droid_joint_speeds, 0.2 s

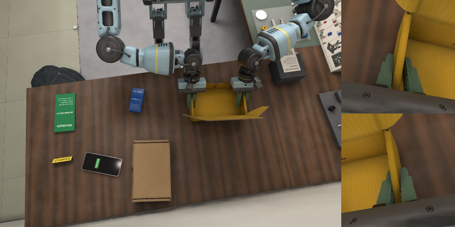R joints 80 12 -90 96 17 -85 90, 515 12 42, 65 -1 -76, -2 -100 -1, 10. L joints 73 51 -80 114 20 -63 74, 523 233 34, 64 -3 -77, -3 -100 1, 17. Torso joints 437. Base. Camera 810 -111 1008, -26 3 -96, 8 100 1

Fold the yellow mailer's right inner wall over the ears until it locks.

[-0.07, -0.02, -0.03, -0.11, -0.07, 0.10, 0.01, 0.92, 0.00, 0.00, 0.00, 0.00, 0.00, 0.01, 0.00, 0.85, 0.000, 0.000, 0.000, 0.00]
